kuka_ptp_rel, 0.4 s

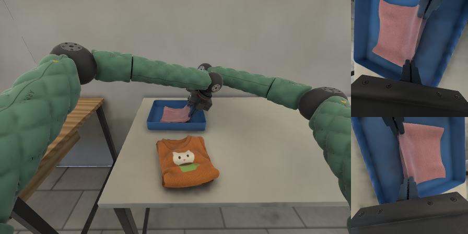R joints 93 33 -90 75 -63 84 -139, 910 -119 52, -20 40 -89, 4 92 40, 2. L joints 107 8 -107 89 91 -96 74, 790 -112 55, 20 38 -90, -3 -92 -40, 2. Torso joints 463. Base. Camera 154 -7 443, 85 -3 -53, -4 -100 0

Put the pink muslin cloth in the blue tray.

R: PTP_REL {A1 -0.89, A2 0.55, A3 0.16, A4 0.12, A5 -0.09, A6 -0.58, A7 -0.81}
R: GRIP(0.0)
L: PTP_REL {A1 -0.24, A2 -0.94, A3 -0.98, A4 -0.54, A5 0.13, A6 0.81, A7 0.34}
L: GRIP(0.4)
SET_torso({t1 -1.5})
